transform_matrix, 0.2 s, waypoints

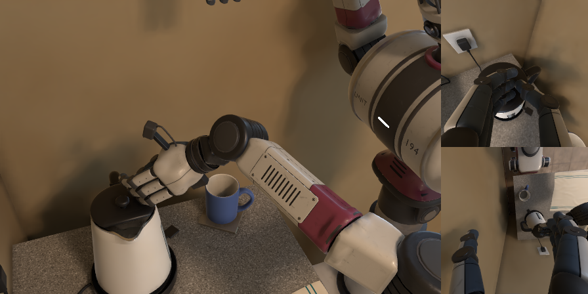R 474 -200 552, 0 0 -100, 0 100 0, 126, tips 0 -75 145, 23 74 147, 0 74 147, -23 74 147. L 670 -42 256, 67 -44 -60, -55 -83 0, 0, tips 0 10 145, 23 -4 147, 0 -6 147, -23 -4 147. Camera 730 547 828, -27 -71 -64, -94 34 2
right matrix: -1.000 0.000 0.000 0.474 0.000 1.000 0.000 -0.200 0.000 0.000 -1.000 0.552; gripper: 0.126; thumb: 0.000 -0.075 0.145; index: 0.023 0.074 0.147; middle: 0.000 0.074 0.147; ring: -0.023 0.074 0.147
left matrix: 0.501 -0.553 0.666 0.670 -0.334 -0.833 -0.440 -0.042 0.799 -0.002 -0.602 0.256; gripper: 0.000; thumb: 0.000 0.010 0.145; index: 0.023 -0.004 0.147; middle: 0.000 -0.006 0.147; ring: -0.023 -0.004 0.147

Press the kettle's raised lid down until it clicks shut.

left matrix: 0.501 -0.552 0.666 0.669 -0.335 -0.834 -0.440 -0.041 0.798 -0.003 -0.602 0.242; thumb: 0.000 0.006 0.143; index: 0.023 -0.003 0.146; middle: 0.000 -0.003 0.146; ring: -0.023 -0.002 0.146
